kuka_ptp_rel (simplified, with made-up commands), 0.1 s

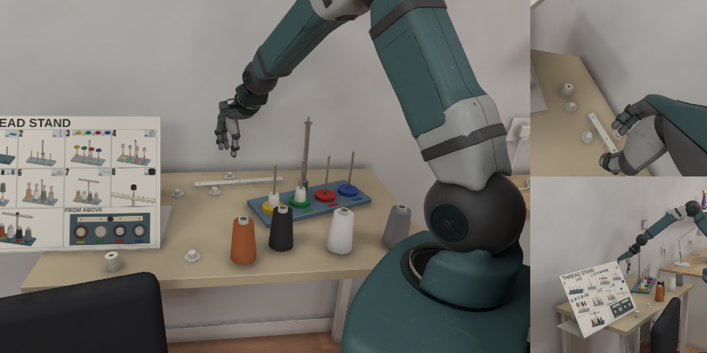R joints 18 30 100 13 4, 651 -174 939, 3 3 -100, 93 -36 1, 40, tips 15 19 125, 24 75 126, 7 75 125. Torso joints 580. Base. Camera 22 497 1309, 54 -72 -44, -79 -61 3

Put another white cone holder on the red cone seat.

PTP_REL {A1 -0.97, A2 2.45, A3 -3.89, A4 2.22, A5 5.22}
GRIP(40.4)
